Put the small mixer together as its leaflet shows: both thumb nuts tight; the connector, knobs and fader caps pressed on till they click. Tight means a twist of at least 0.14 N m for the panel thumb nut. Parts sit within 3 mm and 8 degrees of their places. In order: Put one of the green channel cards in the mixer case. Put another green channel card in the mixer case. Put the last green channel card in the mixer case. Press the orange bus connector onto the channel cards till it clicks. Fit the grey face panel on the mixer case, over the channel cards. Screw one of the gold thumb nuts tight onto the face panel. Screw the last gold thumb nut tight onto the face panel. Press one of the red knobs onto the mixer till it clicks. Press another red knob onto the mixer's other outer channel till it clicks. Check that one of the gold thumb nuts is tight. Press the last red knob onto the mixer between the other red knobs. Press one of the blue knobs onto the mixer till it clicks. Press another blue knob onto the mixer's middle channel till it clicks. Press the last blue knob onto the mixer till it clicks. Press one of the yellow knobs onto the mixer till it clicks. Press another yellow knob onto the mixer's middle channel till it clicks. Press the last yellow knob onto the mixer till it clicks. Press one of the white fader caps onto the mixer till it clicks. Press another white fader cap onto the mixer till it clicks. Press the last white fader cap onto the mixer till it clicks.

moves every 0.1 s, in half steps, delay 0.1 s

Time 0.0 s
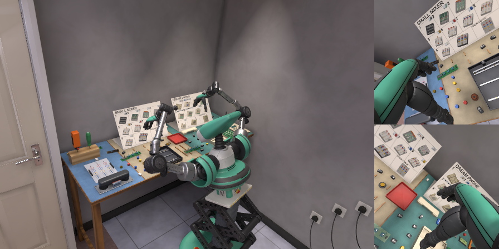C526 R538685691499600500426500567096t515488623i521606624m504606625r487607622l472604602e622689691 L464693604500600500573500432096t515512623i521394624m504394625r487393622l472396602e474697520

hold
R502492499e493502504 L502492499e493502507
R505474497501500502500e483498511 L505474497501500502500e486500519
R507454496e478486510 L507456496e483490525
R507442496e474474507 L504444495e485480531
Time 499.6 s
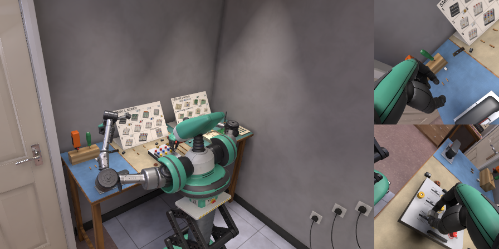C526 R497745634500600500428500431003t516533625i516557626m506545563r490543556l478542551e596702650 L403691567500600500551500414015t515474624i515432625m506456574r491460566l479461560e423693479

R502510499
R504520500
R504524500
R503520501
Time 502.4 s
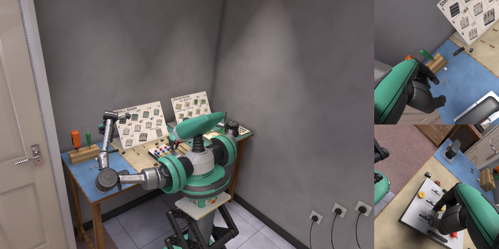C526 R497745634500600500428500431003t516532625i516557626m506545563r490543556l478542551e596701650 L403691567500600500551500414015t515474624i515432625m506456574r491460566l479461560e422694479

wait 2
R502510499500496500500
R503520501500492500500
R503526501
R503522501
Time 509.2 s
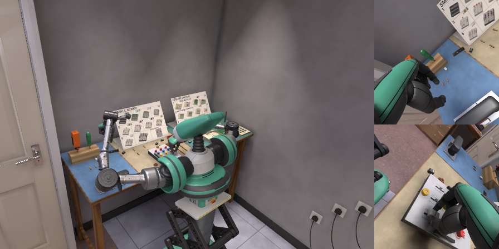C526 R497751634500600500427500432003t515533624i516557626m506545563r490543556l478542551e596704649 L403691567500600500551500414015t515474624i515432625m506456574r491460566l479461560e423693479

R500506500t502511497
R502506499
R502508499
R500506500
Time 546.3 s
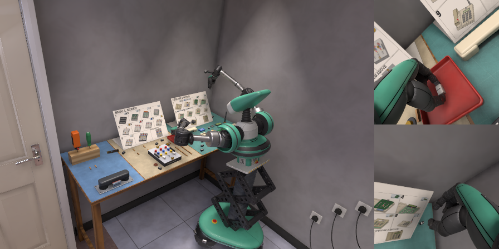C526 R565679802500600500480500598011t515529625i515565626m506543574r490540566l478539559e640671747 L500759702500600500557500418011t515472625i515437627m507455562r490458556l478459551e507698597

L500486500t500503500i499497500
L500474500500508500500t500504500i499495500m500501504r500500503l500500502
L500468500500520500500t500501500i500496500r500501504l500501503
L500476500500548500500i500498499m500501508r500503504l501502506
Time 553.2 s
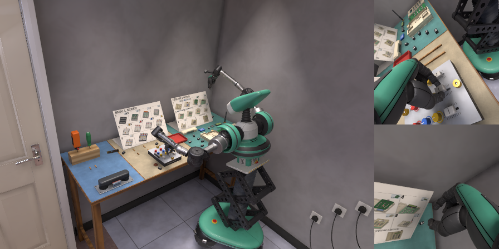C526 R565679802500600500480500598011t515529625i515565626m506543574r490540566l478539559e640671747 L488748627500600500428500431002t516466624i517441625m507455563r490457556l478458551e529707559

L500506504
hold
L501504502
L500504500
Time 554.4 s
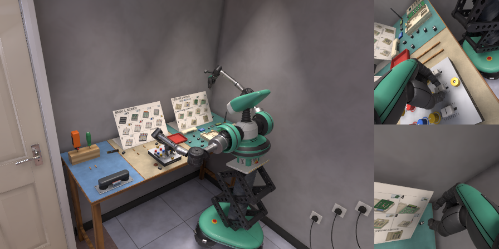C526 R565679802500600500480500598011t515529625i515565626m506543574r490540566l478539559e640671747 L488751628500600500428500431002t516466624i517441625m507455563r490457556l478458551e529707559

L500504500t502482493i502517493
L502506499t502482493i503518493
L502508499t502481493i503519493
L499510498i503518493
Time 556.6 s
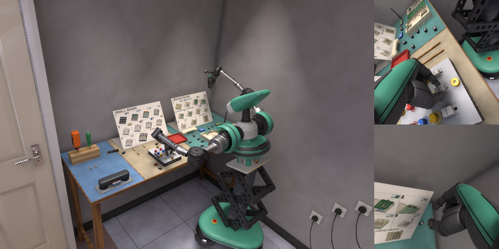C526 R565679802500600500480500598011t515529625i515565626m506543574r490540566l478539559e640671747 L488751628500600500428500431002t515465625i516441626m507455564r490458557l479459552e529707559

hold
Li501507498r500500501
L500494500
L500492500
hold
L502492499
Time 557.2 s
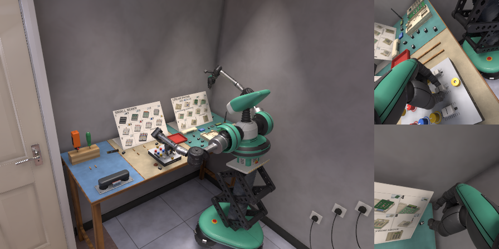C526 R565679802500600500480500598011t515529625i515565626m506543574r490540566l478539559e640671747 L488750628500600500428500431002t516465624i516440626m507456566r490458558l478459553e529707559

hold
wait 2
Lt500496499i500506498
Lt500499500i500502500
Lt500501500i500499500
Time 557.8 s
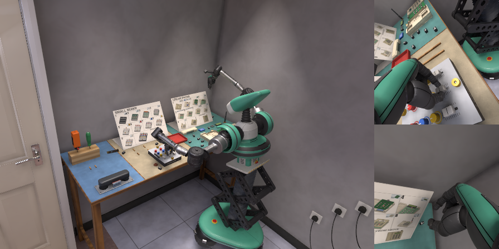C526 R565679802500600500480500598011t515529625i515565626m506543574r490540566l478539559e640671747 L488750628500600500428500431002t515466624i515440626m507456566r490458558l478459553e529707559

Lt500501500i500499500
Lt500502500i500498500
Lt500504500i500495500m500500502r500501502l500501501
Lt500509500i500491499m500501503r500500502l501502503
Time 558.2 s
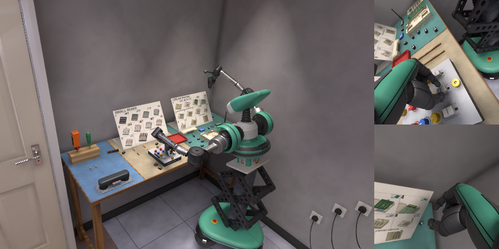C526 R565679802500600500480500598011t515529625i515565626m506543574r490540566l478539559e640671747 L488749628500600500428500431005t515468625i516438626m507456566r490458559l478459553e529707559

Lt500509500i500491499m500502504r500500502
Lt500507500m500501504r500500502l501501503
Lm500499505r500500502
Lr500500502l500500502
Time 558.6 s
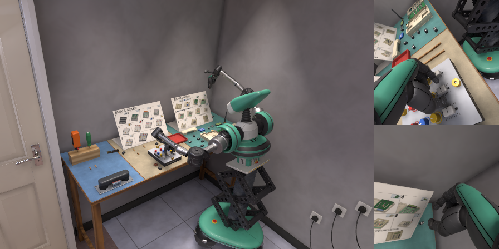C526 R565679802500600500480500598011t515529625i515565626m506543574r490540566l478539559e640671747 L488749628500600500428500431018t515477625i516429625m507458571r490459562l479461556e529707559

Lr500500502l500500502
Lr500500502
Lr500500502l500500502
L500496500
L500488500r500501501
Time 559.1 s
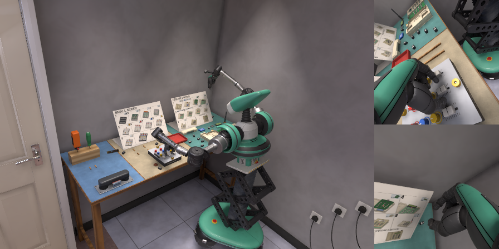C526 R565679802500600500480500598011t515529625i515565626m506543574r490540566l478539559e640671747 L488749628500600500428500431020t515478625i516428625m507456574r490459565l479461559e529707559

L500474500
L500452500r500501501
L501438502
L501444502
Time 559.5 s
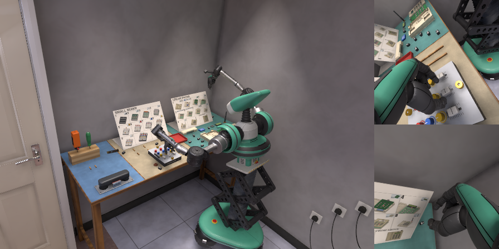C526 R565679802500600500480500598011t515529625i515565626m506543574r490540566l478539559e640671747 L488743628500600500428500431020t515478625i516428625m507456574r490460566l478461560e529706559

L502460499
L502478499
hold
hold
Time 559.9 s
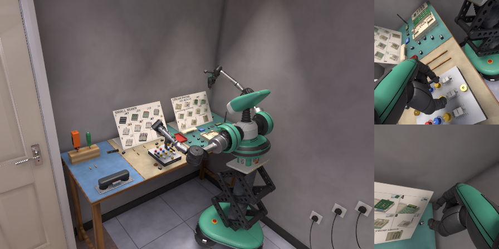C526 R565679802500600500480500598011t515529625i515565626m506543574r490540566l478539559e640671747 L488736628500600500428500431020t515478625i516428625m507456574r490460566l478461560e528706560

hold
L500488500
L499474503
L499448510500492500500
L501428523500478500500
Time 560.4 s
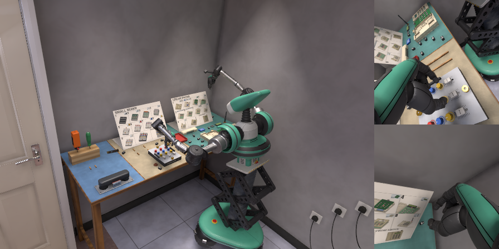C526 R565679802500600500480500598011t515529625i515565626m506543574r490540566l478539559e640671747 L488732628500600500428500431020t515478625i516428625m507456574r490460566l478461560e527706561

L505414552500452500500
L507410581500430500500
L509412599500412500500
L509414606501406502500
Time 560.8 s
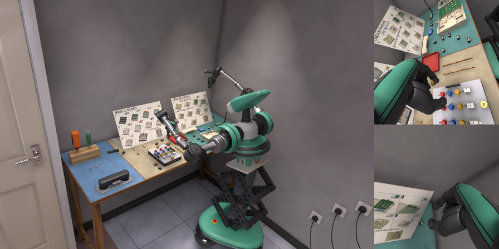C526 R565679802500600500480500598011t515529625i515565626m506543574r490540566l478539559e640671747 L489715640500600499457499410020t515478625i516428625m507456574r490460566l478461560e525704563

L509418609501404502500
L509420606501406502500
L509428594503416501500e465464561
L505440578502430503500e471458559
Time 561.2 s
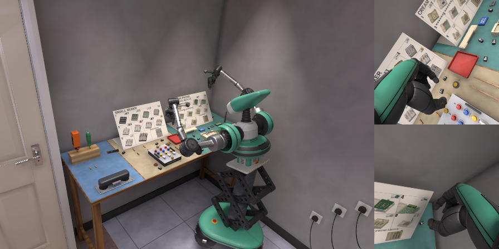C526 R565679802500600500480500598011t515529625i515565626m506543574r490540566l478539559e640671747 L491699661501600499521499402020t515478625i516428625m507456574r490460566l479461560e518699571

L504458554502450503500
L503476534501468502500
L501488516500484500500
hold
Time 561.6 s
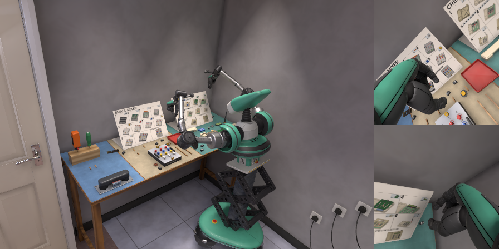C526 R565679802500600500480500598011t515529625i515565626m506543574r490540566l478539559e640671747 L491692671500600500551500414020t515478625i516428625m507456574r490460566l479461560e513693581

hold
hold
hold
hold
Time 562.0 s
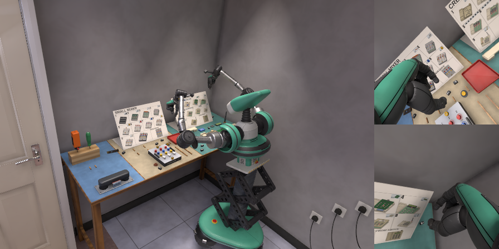C526 R565679802500600500480500598011t515529625i515565626m506543574r490540566l478539559e640671747 L491691671500600500552500414020t515478625i516428625m507456574r490460566l479461560e513692582

hold
hold
hold
hold
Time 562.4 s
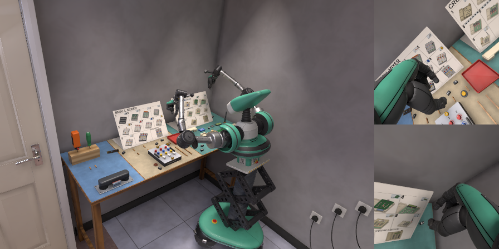C526 R565679802500600500480500598011t515529625i515565626m506543574r490540566l478539559e640671747 L491692671500600500552500414020t515478625i516428625m507456574r490460566l479461560e513692582

done
